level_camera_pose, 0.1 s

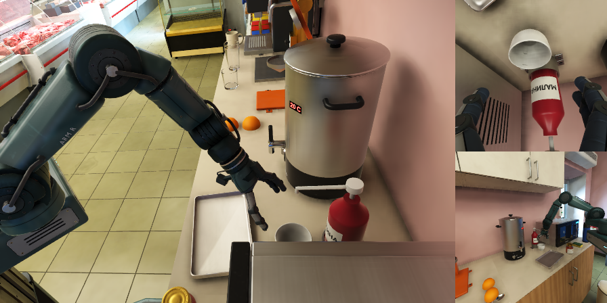R 34 511 426, 51 83 -23, 42 -1 91, 97, tips 0 -56 122, 10 55 123, -10 55 123. Camera 672, -8 63 78, 99 13 0
R509628356551583477542499591097t500500500i500500500m500500500

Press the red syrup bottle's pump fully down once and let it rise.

R508614357551583477542500591098t500499500i500499500m500499500
